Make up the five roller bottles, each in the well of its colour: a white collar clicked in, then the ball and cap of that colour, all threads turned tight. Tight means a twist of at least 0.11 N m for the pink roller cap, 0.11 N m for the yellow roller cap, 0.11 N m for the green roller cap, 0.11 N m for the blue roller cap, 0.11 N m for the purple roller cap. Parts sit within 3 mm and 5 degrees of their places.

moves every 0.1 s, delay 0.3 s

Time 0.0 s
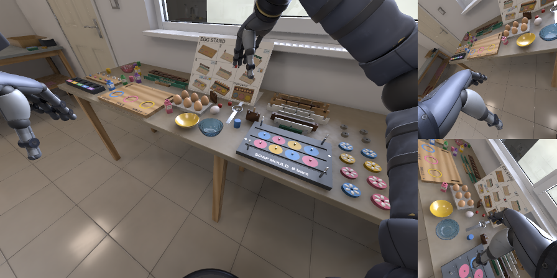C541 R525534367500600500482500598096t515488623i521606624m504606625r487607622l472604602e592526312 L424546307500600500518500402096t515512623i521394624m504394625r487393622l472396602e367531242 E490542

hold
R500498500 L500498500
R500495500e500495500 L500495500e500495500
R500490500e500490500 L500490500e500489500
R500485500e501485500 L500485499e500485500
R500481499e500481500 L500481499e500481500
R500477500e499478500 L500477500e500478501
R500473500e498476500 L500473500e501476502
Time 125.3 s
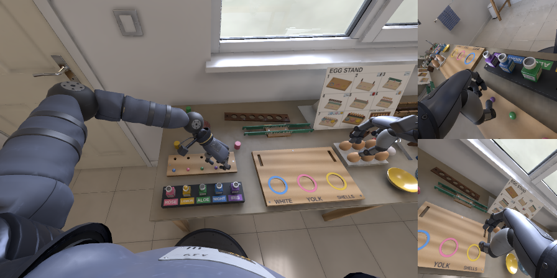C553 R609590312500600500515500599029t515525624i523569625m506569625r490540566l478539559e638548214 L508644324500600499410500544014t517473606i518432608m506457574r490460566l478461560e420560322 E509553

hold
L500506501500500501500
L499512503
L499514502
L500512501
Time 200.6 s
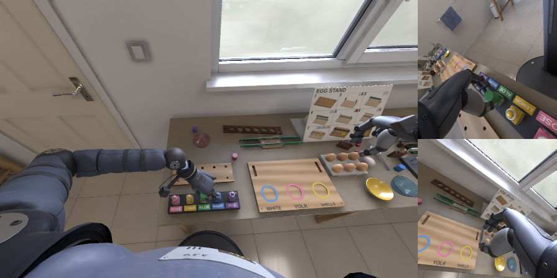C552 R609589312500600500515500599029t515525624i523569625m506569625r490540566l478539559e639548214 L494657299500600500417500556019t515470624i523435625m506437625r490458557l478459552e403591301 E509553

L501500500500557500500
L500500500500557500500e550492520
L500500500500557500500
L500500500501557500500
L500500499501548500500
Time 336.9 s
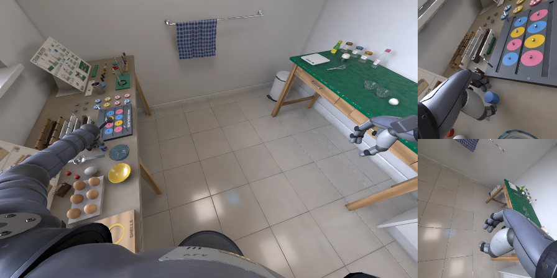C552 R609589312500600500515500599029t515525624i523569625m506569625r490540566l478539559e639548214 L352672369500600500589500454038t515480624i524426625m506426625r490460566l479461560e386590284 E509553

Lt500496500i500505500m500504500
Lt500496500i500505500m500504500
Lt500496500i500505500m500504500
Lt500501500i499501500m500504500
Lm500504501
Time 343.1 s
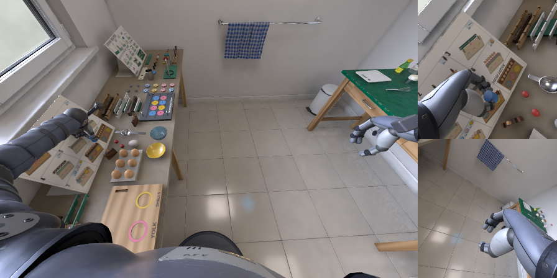C552 R609589312500600500515500599029t515525624i523569625m506569625r490540566l478539559e639548214 L352650369500600500589500454019t515470624i524437626m506436624r490457556l478458551e377578279 E509553

B499500503
B498500505
B498500506
B498500507
B498500508
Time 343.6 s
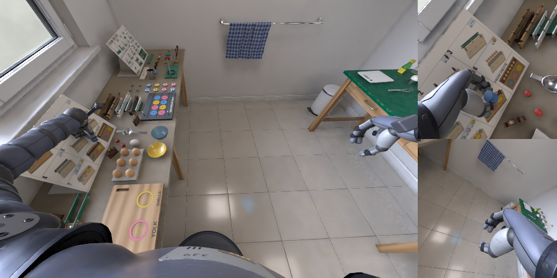C553 R609589312500600500515500599029t515525624i523569625m506569625r490540566l478539559e639548214 L352650369500600500589500454019t515470624i524437626m506436624r490457556l478458551e377578279 E509553

B497500508
B497500508
B497500507
B498500507
B498500506
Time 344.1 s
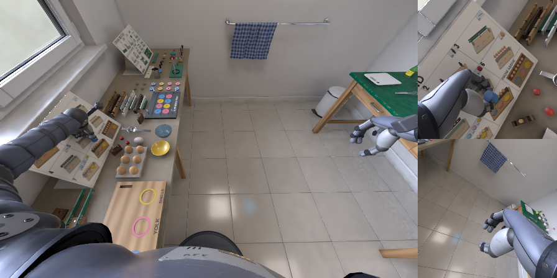C553 R609589312500600500515500599029t515525624i523569625m506569625r490540566l478539559e639548214 L352650369500600500589500454019t515470624i524437626m506436624r490457556l478458551e377578279 E509553

B498500505
hold
Lm500507498
hold
hold
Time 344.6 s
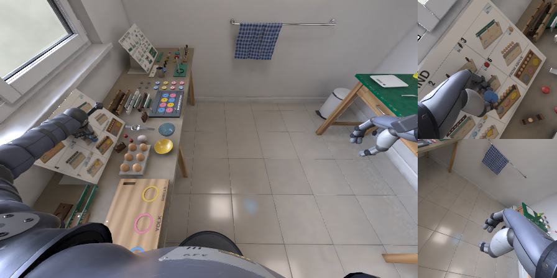C552 R609589312500600500515500599029t515525624i523569625m506569625r490540566l478539559e639548214 L352650369500600500589500454019t515470624i524437626m506437624r490457556l478458551e377578279 E509553

L500500500
hold
hold
hold
hold
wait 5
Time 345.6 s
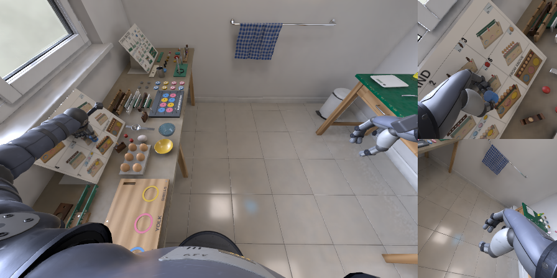C552 R609589312500600500515500599029t515525624i523569625m506569625r490540566l478539559e639548214 L352650369500600500589500454019t515470624i524437626m506437625r490457556l478458551e377578279 E509553

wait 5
L504500489500501500500
L510500477500502500500
L515499465500503500500
L519499456500504500500t502480494i497515495m500507497
L521500452500504499500
L523500451500504499500
L523500451499505500500
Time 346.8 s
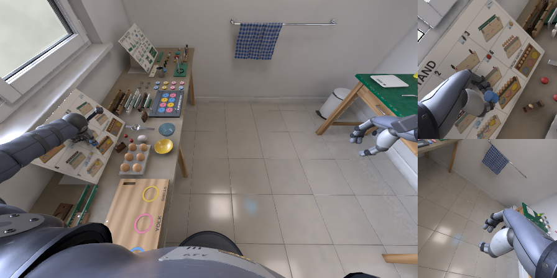C552 R609589312500600500515500599029t515525624i523569625m506569625r490540566l478539559e639548214 L357650357499600500587501451019t515470624i524437626m506436625r490457556l478458551e370569268 E509553

L522500450499505499500
L522500450500505499500
L522500450500505499500
L522500451499504499500
L522500451499504500500
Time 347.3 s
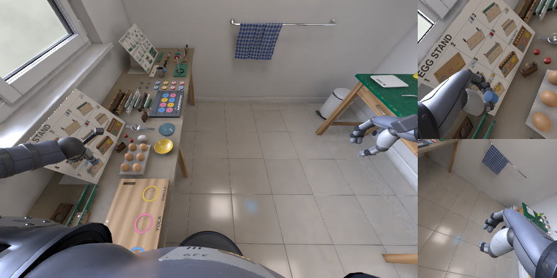C552 R609589312500600500515500599029t515525624i523569625m506569625r490540566l478539559e639548214 L370650330500600500583500444019t515471624i523437625m506437625r490457556l478458551e365548259 E509553

L522500451500504500500
L522500451500504500500
L521501451500504499500
L521501451499504499500
L522500451499503500500
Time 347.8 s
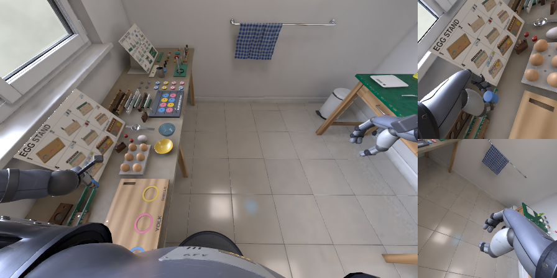C552 R609589312500600500515500599029t515525624i523569625m506569625r490540566l478539559e639548214 L382650303500600500578501437019t515471624i523437625m506437625r490457556l478458551e365537258 E509553

L522500451500503500500
L522501451500503500500
L522501451
L522501451500502500500
L521501451
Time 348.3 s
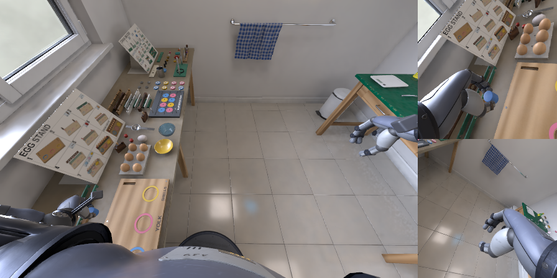C552 R609589312500600500515500599029t515525624i523569625m506569625r490540566l478539559e639548214 L394650276500600500573500432019t515471624i523437625m506437625r490457556l478458551e365540258 E509553

L521501451500502500500
L522500451
L522500451499501500500
L522500451
L522501451500501500500
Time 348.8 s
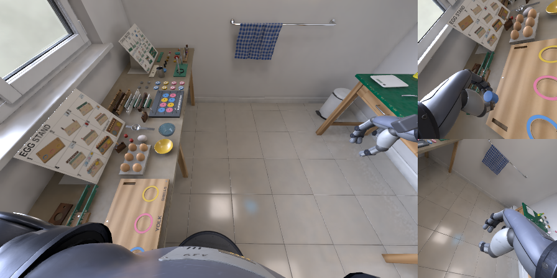C552 R609589312500600500515500599029t515525624i523569625m506569625r490540566l478539559e639548214 L406650249500600501571501429019t514471624i523437625m506437625r490457556l478458551e364560253 E509553

L522501451e511535461
L522500451e513526454
L522500451e514516449
L522501451e516508446
L521500451e518505449
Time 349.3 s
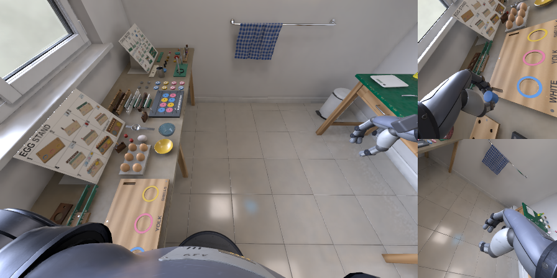C552 R609589312500600500515500599029t515525624i523569625m506569625r490540566l478539559e639548214 L418650222500600500570500428019t514471624i523437625m506437625r490457556l478458551e370581233 E509553

L521500452
L520500456
L515500466
L510500476
L505500488
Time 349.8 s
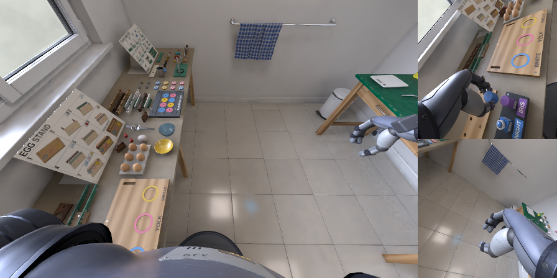C552 R609589312500600500515500599029t515525624i523569625m506569625r490540566l478539559e639548215 L430650195500600501570501428019t514471624i523437625m506437625r490457556l478458551e381585208 E509553

hold
hold
hold
hold
L500508500500500499500
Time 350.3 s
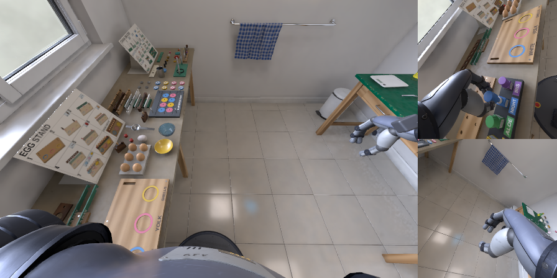C552 R609589312500600500515500599029t515525624i523569625m506569625r490540566l478539559e639548214 L434650186500600500570500428019t514471624i523437625m506437625r490457556l478458551e384586203 E509553

L500515500
L500517500501500499500
L499515499
L499514500
L500513501
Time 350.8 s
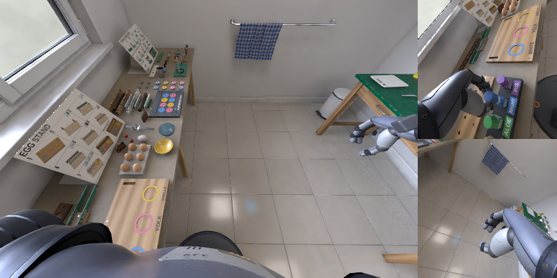C552 R609589312500600500515500599029t515525624i523569625m506569625r490540566l478539559e639548214 L434655186501600501570500428019t514471624i523437625m506437625r490457556l478458551e385587203 E509553

L500512501i499512496
Lt503476492
hold
hold
Lt504478493
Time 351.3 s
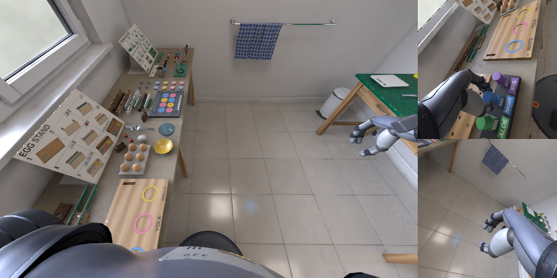C552 R609589312500600500515500599029t515525624i523569625m506569625r490540566l478539559e638548214 L434661186501600501570500428020t514472625i523438625m506437625r490457556l478458551e386589203 E509553

hold
L500499499
hold
hold
hold
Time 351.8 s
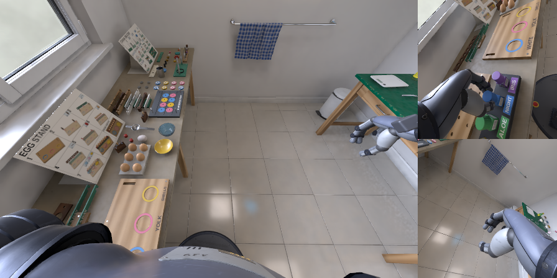C552 R609589312500600500515500599029t515525624i523569625m506569625r490540566l478539559e638548214 L434661186501600501570500428019t515471624i523438625m507436625r490457556l478458551e386589203 E509553

hold
L500500500500523500500
L500500501500546500500
L499500501500554499500e484501529
L499500500500554499500
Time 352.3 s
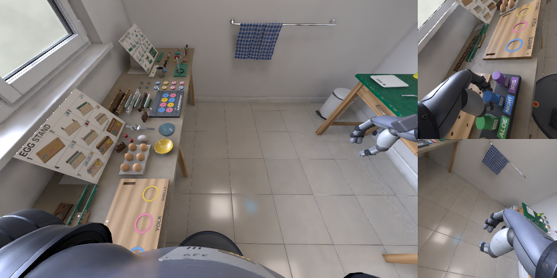C552 R609589312500600500515500599029t515525624i523569625m506569625r490540566l478539559e639548214 L434660186501600501567500425019t515471624i523438625m507436625r490457556l478458551e385589204 E509553

L500500501500554499500
L501500501500554499500
L500500500500554499500
L500500500500554499500
L500500501500554499500
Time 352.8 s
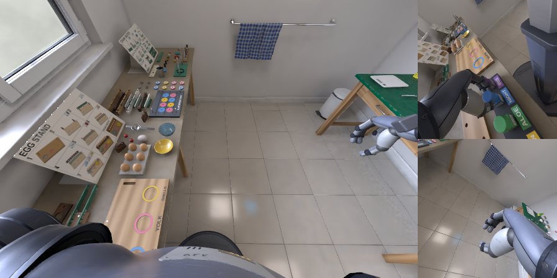C552 R609589312500600500515500599029t515525624i523569625m506569625r490540566l478539559e639548214 L435660186502600499471499404019t515471624i523438625m507436625r490457556l478458551e375586222 E509553

L500500501500554499500
L500500501500553499500
L500500500500551500500
L501500500499542500500
L502500501499532499500m500509496
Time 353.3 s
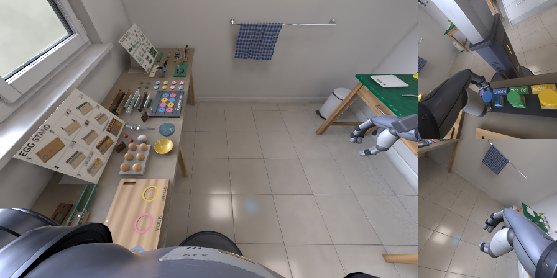C552 R609589312500600500515500599029t515525624i523569625m506569625r490540566l478539559e639548214 L434661186500600498403500475019t515471624i523438625m507436625r490457556l478458551e367575241 E509553

L502500501499527499500e500498511
L501500501500526500500
L501500501500526499500e503507513
L501500500500526499500
L501500500500526500500
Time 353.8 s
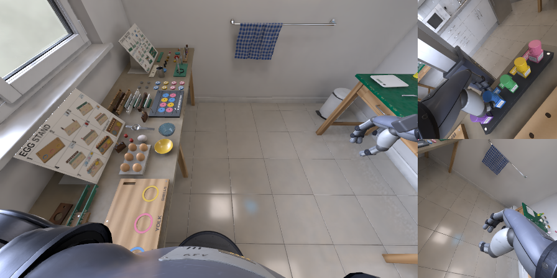C552 R609589312500600500515500599029t515525624i523569625m506569625r490540566l478539559e639548214 L434661186499600498410500543019t515471624i523438625m507436625r490457556l478458551e366571249 E509553

L500500499500527500500
L499499499499520500500
hold
hold
hold
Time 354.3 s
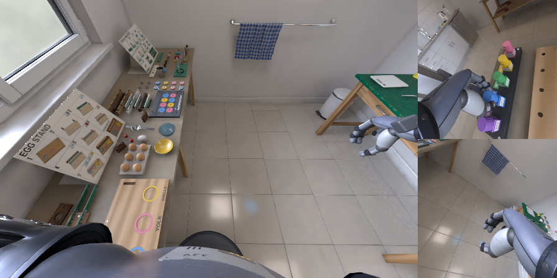C552 R609589312500600500515500599029t515525624i523569625m506569625r490540566l478539559e639548214 L434661186499600499440500580019t515471624i524438625m507436625r490457556l478458551e370579256 E509553

hold
L500501500
hold
hold
Lt503481494i498511496m499507497
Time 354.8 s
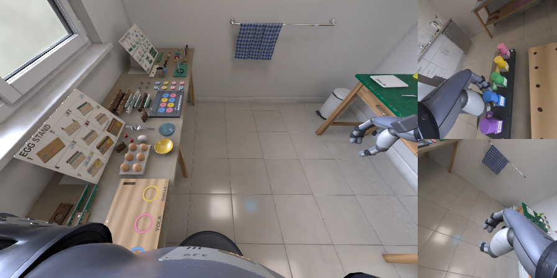C552 R609589312500600500515500599029t515525624i523569625m506569625r490540566l478539559e639548214 L434661186499600498442501582019t515471624i524438625m507436625r490457556l478458551e370580257 E509553

L499499500t501491498i499505499m499503499
Lt500501500i500499500m500499500
L500498500500498500500t500502500i500498500m501498500e497495495
L501498501501489500500t500503500i500497500m501497500
L501499500501479500500t500503500i500497500m500496500
L499500500500474500500t500504500i500494500m500495500r500502502l500501501
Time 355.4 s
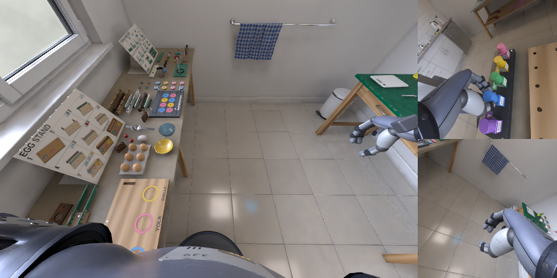C552 R609589312500600500515500599029t515525624i523569625m506569625r490540566l478539559e639548214 L434661186499600498442501582022t515473625i524436626m507435625r490457556l478458551e369579256 E509553

L499500500500474500500m499497500r500501504l501502505
L499499500500474500500m499498500l500501504
L500499500500474500500i500499500r500501506l500501503
L500500500500474500500t500499500l500500502
L501500500500473499500r500501505
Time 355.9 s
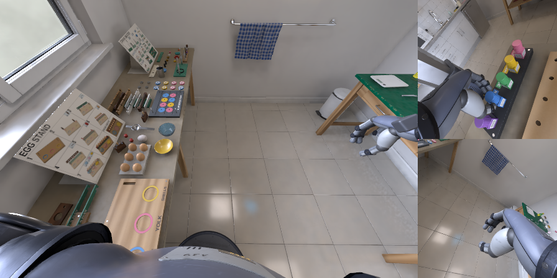C552 R609589312500600500515500599029t515525624i523569625m506569625r490540566l478539559e639548214 L434660187499600498414500552033t515477625i524430626m507430625r490459559l478460554e366570248 E509553

L501500500500469499500r500500502l501500502
L501500500500458500500r500500502
L501500499500449500500l500500502
L501500499500444500500l500500502
L500500499500443501500t500501500
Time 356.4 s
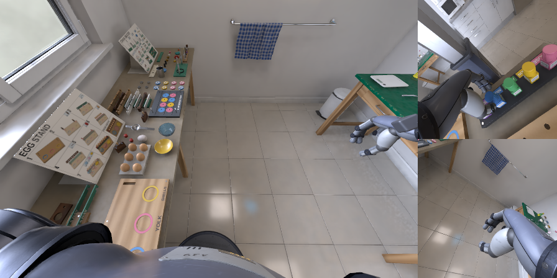C552 R609589312500600500515500599029t515525624i523569625m506569625r490540566l478539559e639548214 L434660186500600498400500499033t515477625i524429626m506429625r490460565l478460557e366572241 E509553

L500501500500443501500
L500501500500442501500l501501501
L500501499500442501500
L500501499500443502500
L500502500499443502500
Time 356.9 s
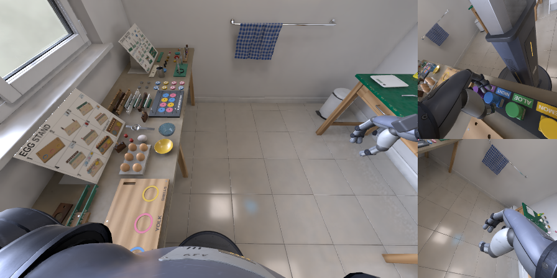C552 R609589312500600500515500599029t515525624i523569625m506569625r490540566l478539559e639548214 L434660187503600499452500413033t515477625i524429626m506429625r490460566l478460559e374583221 E509553

L500502500499450501500
L500501499500471501500
hold
hold
L499501501499500500500t500497500i500502500m500501500
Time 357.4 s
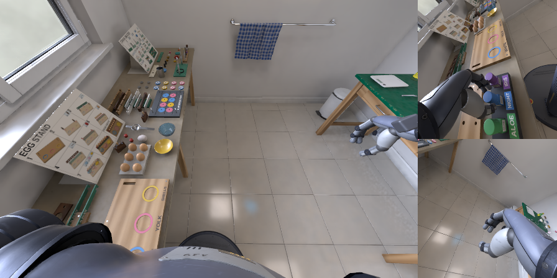C552 R609589312500600500515500599029t515525624i523569625m506569625r490540566l478539559e638548215 L434660186502600501546500411033t515478625i524429626m506429625r490460566l479461560e383586204 E509553

Lt500494500i500506500m500505500
hold
Lt500495500i500506500m500505500
Lt500495500i500506500m500505500
L500500500t500500499i500506500m500502500
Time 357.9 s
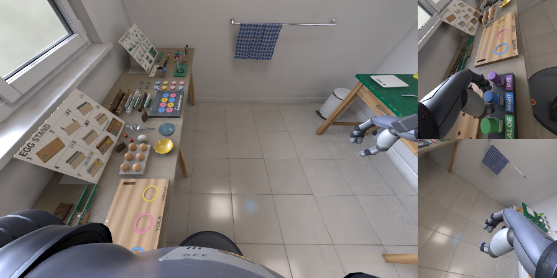C552 R609589312500600500515500599029t515525624i523569625m506569625r490540566l478539559e639548214 L434661186502600501549500413027t515474625i524433626m506432625r490460566l479461560e383586204 E509553

Lt500494498i500503499m500502499
Lt501485495i499506497m500505497r500500497l500500498
L500500499500501500500t502476492i498508496m500508496
L500500500500516500500i498509497m500509497r500500497l501500497
L500500500500538500500t502479494i498510497r500500497l501499497
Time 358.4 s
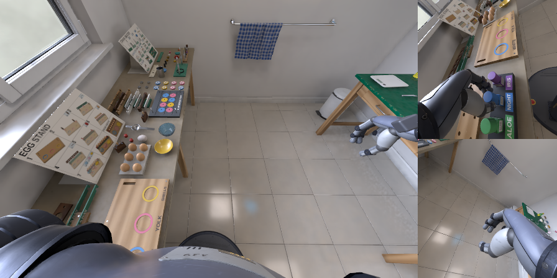C552 R609589312500600500515500599029t515525624i523569625m506569625r490540566l478539559e639548214 L434661186502600501549500413021t515473624i524437626m506435625r490460566l479461560e383586204 E509553

L500500500500551500500t502480494m499509497r500500497
L500500501500554499500t502481494m499510496r500500497l500500498
L500500501500554499500r500500497l500500498
L500500500500554499500
L501500500500554499500i499511496r500499497l500499498
